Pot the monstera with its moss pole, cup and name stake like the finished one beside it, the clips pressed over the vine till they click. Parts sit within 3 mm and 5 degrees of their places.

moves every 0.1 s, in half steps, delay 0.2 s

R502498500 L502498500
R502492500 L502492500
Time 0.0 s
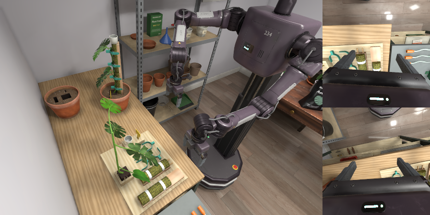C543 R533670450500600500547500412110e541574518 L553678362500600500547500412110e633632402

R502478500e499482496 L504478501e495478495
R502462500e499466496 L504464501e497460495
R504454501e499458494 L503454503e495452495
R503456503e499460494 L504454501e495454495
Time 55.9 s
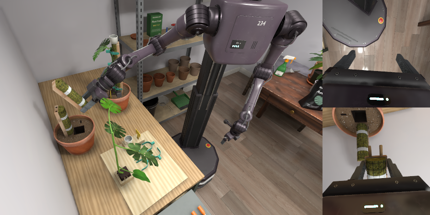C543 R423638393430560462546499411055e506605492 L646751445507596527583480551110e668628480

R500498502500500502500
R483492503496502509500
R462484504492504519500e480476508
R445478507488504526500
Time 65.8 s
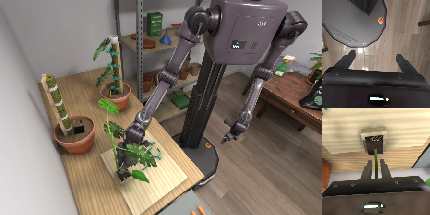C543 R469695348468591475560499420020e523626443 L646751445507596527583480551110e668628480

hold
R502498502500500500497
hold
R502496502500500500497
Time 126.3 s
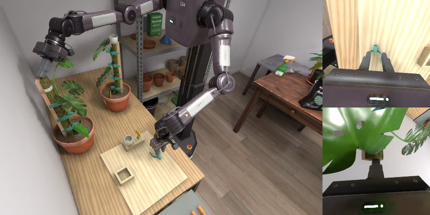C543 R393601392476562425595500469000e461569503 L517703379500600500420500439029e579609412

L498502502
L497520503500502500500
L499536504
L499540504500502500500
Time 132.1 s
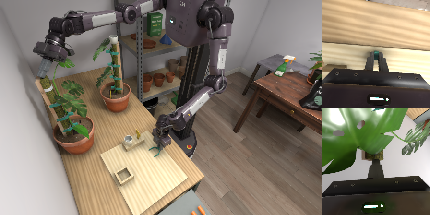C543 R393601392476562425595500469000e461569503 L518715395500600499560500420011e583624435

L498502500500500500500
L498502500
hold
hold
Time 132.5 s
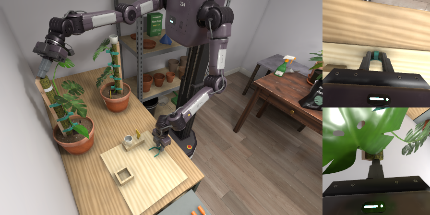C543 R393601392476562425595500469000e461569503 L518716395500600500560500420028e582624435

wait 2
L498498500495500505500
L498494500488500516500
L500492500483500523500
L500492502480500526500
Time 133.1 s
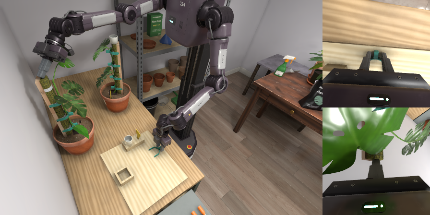C543 R393601392476562425595500469000e461569503 L518715394494600496560500420028e587623436

L498494502480500526500
L496496501482500527500
L496496501482500527500
L496498499480500526500
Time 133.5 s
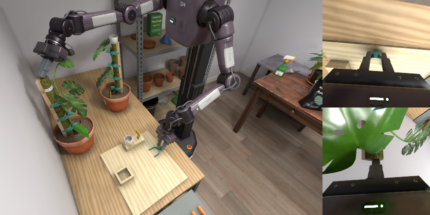C543 R394601392476562425595500469000e461569503 L518713395474595481560500420028e602620438

L496500501480500526500
L498502500480500524500
L498504500480500524500
L498506500480500526500
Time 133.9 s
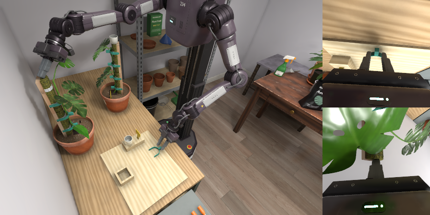C543 R393601392476562425595500469000e461569503 L518713395457584468560500420028e610617442

L498508500480500526500
L498510502480500524500
L498506500486500519500
L498502502494500509500
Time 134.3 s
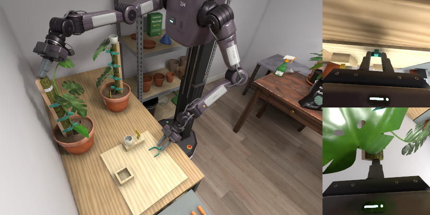C543 R393601392476562425595500469000e461569503 L518714395443570457560500420028e611617446

hold
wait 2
L496502499500500500472
hold
L498500500
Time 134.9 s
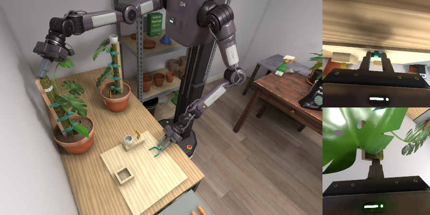C543 R393601392476562425595500469000e461569503 L518715395439564454560500420028e611619449

hold
hold
hold
hold
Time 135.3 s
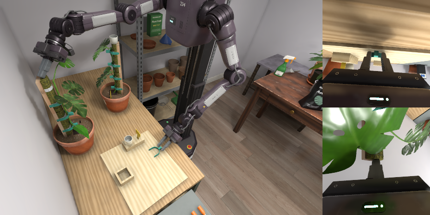C543 R393601392476562425595500469000e461569503 L518715395439564454560500420018e610619449

hold
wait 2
L507480508
L513456515
L499440516500502500500
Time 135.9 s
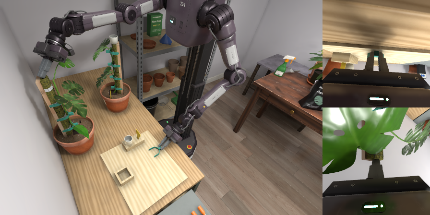C543 R393601392476562425595500469000e461569503 L519713395439564454560500420011e612618449

L475430513502506500500
L453422510502508500500
L437418507502508500500
L431418508502508500500
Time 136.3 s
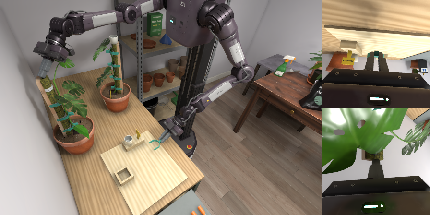C543 R394601392476562425595500469000e461569503 L515698398437564457557501418011e619612447

L430418510502508500500
L430418510502508500500
L430420512502506502500
L430420512500506502500
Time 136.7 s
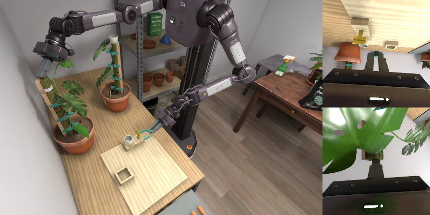C543 R393601392476562425595500469000e461569503 L502681400435565461553502415011e618612444

L430420514500506500500
L428420513500506500500
L428420513500506502500e450520475
L428422513500506502500
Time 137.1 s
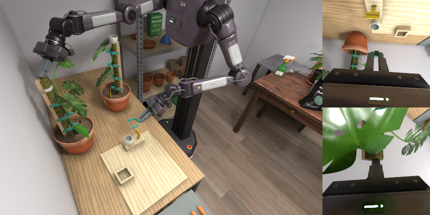C543 R393601392476562425595500469000e461569503 L485661403432564464548503413011e610616439

L428424513500506500500
L425424515500506500500
L424424512
L424426510498504500500
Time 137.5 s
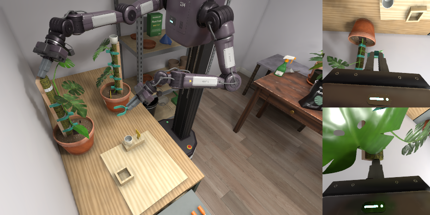C543 R393601392476562425595500469000e461569503 L469643406430563467544503410011e595621435

L422428510498504500500
L420428509500504500500
L421430508500504498500
L419432505
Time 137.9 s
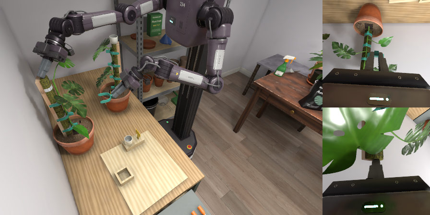C543 R393601392476562425595500469000e461569503 L454629407429563468542502409011e578625435

L416434500498502498500
L415440494499502496500
L418446491501502496500
L433458490500502498500
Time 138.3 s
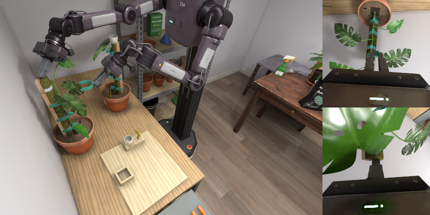C543 R393601392476562425595500469000e461569503 L436613407430565469540501409011e553622436

L453472492500502498500
L477486495
L493496496
hold
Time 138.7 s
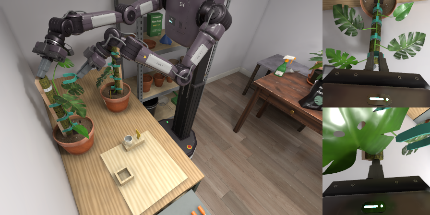C543 R393601392476562425595500469000e461569503 L423605405431566471539500408011e535613435

hold
hold
hold
L496504499
L495504497
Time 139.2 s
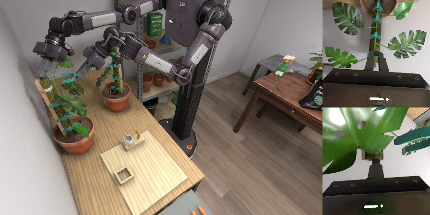C543 R393601392476562425595500469000e461569503 L423605405431566471539500408011e535613435

L497504497
hold
hold
hold
L477514495
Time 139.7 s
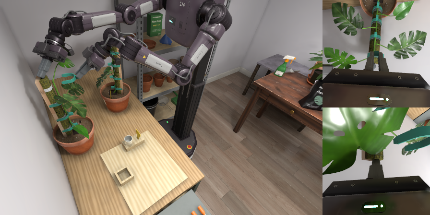C543 R393601392476562425595500469000e461569503 L423605405431566471539500408011e535613434

L455528488500498500500
L448532485
L450530485
L458522487
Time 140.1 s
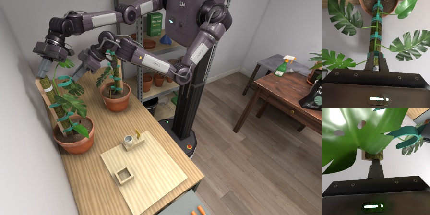C543 R393601392476562425595500469000e461569503 L417609403431566470540500408011e534611432

L468512489
L471504492
L471502492
L475502491
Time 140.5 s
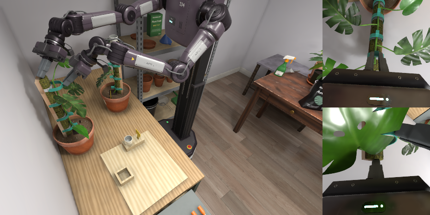C543 R393601392476562425595500469000e461569503 L409613400431566470540500408011e530606429

L479502491
L483500492
L483502492
R505534507 L481502492
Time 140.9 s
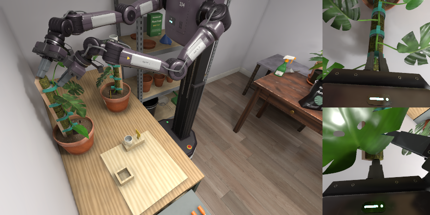C543 R393601392476562425595500469000e461569503 L404613399430565470539500408011e527603428

L479500491
L477500491498496498500
L474500486
L476500487
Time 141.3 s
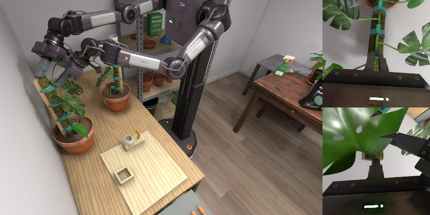C543 R391601392475561425595500469000e461568503 L402613398430566472538501408011e525601428

hold
hold
hold
L498502500
L509502504
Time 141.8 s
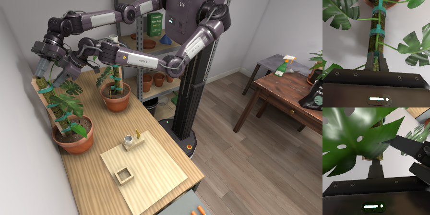C543 R391601393474560425595501468000e461568504 L401613397431567472539501408011e524600428

L505502505
L499502504
hold
hold
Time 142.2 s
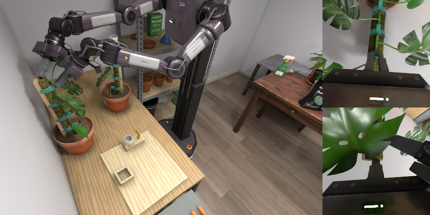C543 R393601393476561425595500470000e461570504 L403613398431567471540502408011e525601429

L500502502
L501502504
L501502504
hold
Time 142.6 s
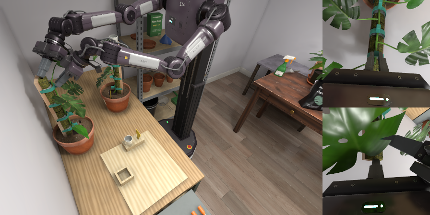C543 R393601393477562425595500470000e461570504 L403613398431567471540501408011e525601429

hold
L498502502498500500518
L498502500
L498502500500498500500
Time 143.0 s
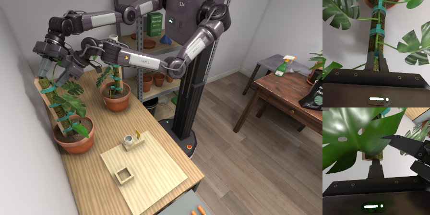C543 R393601393477562425595500470000e461570504 L403613398431566471540501408011e525601429

hold
hold
hold
hold
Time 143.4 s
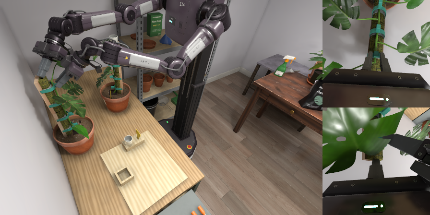C543 R393601393476562425595500470000e461569504 L403613398431566471540502408029e525601429

hold
L516492510
L537484518
L549478521498500500500
L553478520
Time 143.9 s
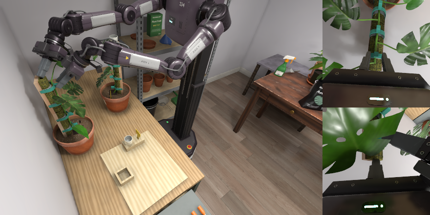C543 R393601392476562425595500470000e461569503 L406612399431566471540502408029e528605429

L546482516
L532488511
L515496505
hold
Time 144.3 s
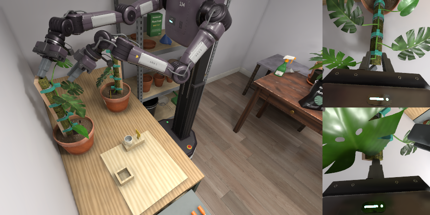C543 R393601393476562425595500470000e461569503 L417607404431566470540501408029e533611432

L498502500
hold
hold
R501514504 L516520499500502502533
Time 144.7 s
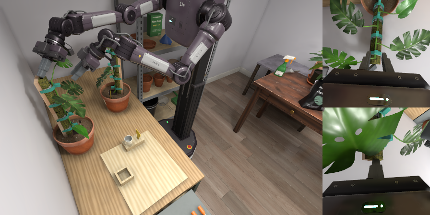C543 R393601392476562425595500469000e461569503 L418606404431566470540501409029e533611432

R501492504 L537542500499502504500e552530495
R503468503 L553558501500502508500e577538492
R513446499502500502500 L566562506502502511500e593540495
R532438493502494509500 L578564510500502510500
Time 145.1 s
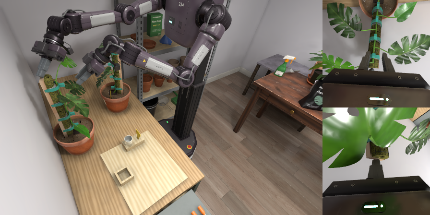C543 R392599392476564427595500469000e461568503 L424615404429564471539502408046e544617432

R550436484501490516500 L579562513500502510500
R569442476502490521500 L575566512500500508500
R580456472504492521500 L572570509500500508500
R587474478504498521500 L570570509500498508500
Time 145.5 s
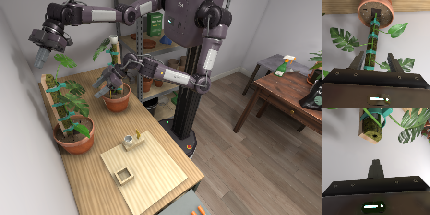C543 R399587388474562426596508474000e463568502 L439628406424559472538505408062e562623432

R592492489504506519500 L569570511499496506500
R595510506503512513500 L569568513497496505500
R592526520503516507500 L570568517497496505500
R585542531502520500500 L570568517497494505500
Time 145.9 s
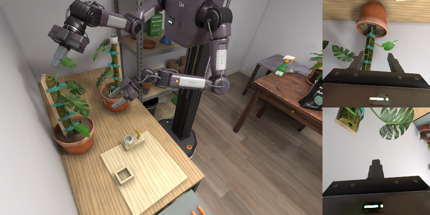C543 R419582383464560429593524473000e469580501 L455643408422555471539507408062e586623433

R580550536502524498500 L568570515497492505500
R575558541503526495500 L569572513497490505500
R568564545504526493500 L567574512495490503500
R563566550504524491500 L565576510494488501500
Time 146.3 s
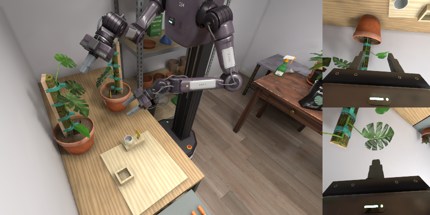C543 R438592390453561437588525459000e473595506 L471659411421551466543507410062e602619437

R560568554504526491500 L563576511494486501500
R558570555506526489500 L560576509492482500500
R555572557507526487500 L554574507490482500500
R553572558505526485500 L540560504492486500500
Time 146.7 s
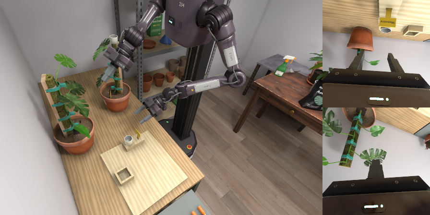C543 R453608401446567449579521443000e473602513 L485676413424548456552503415062e610618445

R551572560505524485500 L528542502494488499500
R550574562507524485500 L514522501
R548576563508524483500
R545574565506524483500 L500498502
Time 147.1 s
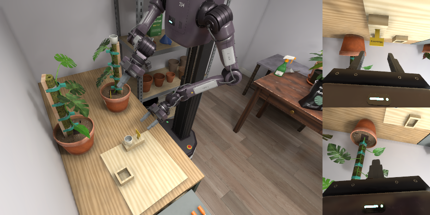C543 R464624414445575463569516429000e473606518 L493688413430546446560498420062e609621453

R545574567508524483500
R543574568508524481500
R540576570508524481500
R538576570510522482500
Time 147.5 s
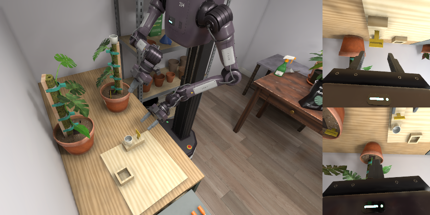C543 R474641428450583477556511418000e475612524 L493688413430546445561498420062e609621454

R538574570510522482500
R537574573510522480500
R535574573510520480500
R533574575510520480500
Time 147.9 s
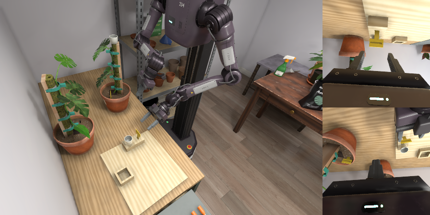C543 R483658443460591492543511410000e480619532 L493688413430546446561498420062e609621454

R531572576512520480500
R528570578513518478500
R528570578513518478500
R526570579515516479500
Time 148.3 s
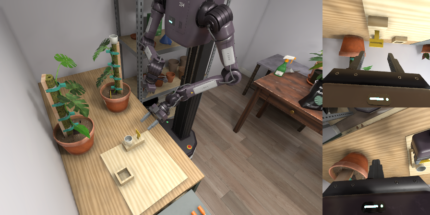C543 R491677462477597507529514405000e490627546 L493688413430546446561498420062e609621454

R524570581515516479500
R519568582517516479500
R517566583517514477500
R517562583517512477500
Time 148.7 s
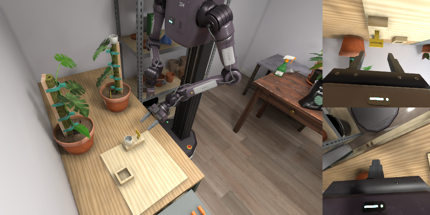C543 R495691477493598519520520404000e499629554 L493688413430546446561498420062e609621454

R514562587519512478500
R508558586521510480500
R505554581521508480500
R504542566518506483500
